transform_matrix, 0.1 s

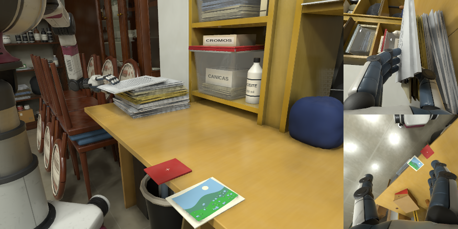R 452 -188 464, 0 0 -100, 0 100 0, 126, tips 0 -75 145, 23 74 147, 0 74 147, -23 74 147. L 111 623 137, 99 -11 1, 1 0 -100, 3, tips 0 12 145, 23 -8 146, 0 -9 147, -23 -10 147. Camera 631 -498 362, -18 93 -32, 98 18 -2
right matrix: -1.000 0.001 0.000 0.452 0.001 1.000 0.001 -0.188 0.000 0.001 -1.000 0.464; gripper: 0.126; thumb: 0.000 -0.075 0.145; index: 0.023 0.074 0.147; middle: 0.000 0.074 0.147; ring: -0.023 0.074 0.147
left matrix: -0.106 0.014 0.994 0.111 -0.994 0.004 -0.106 0.623 -0.006 -1.000 0.014 0.137; gripper: 0.003; thumb: 0.000 0.012 0.145; index: 0.023 -0.008 0.146; middle: 0.000 -0.009 0.147; ring: -0.023 -0.010 0.147

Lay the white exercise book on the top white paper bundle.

left matrix: -0.107 0.007 0.994 0.105 -0.994 0.001 -0.107 0.617 -0.002 -1.000 0.007 0.136; gripper: 0.007; thumb: 0.000 0.015 0.145; index: 0.023 -0.011 0.146; middle: 0.000 -0.011 0.146; ring: -0.023 -0.012 0.146
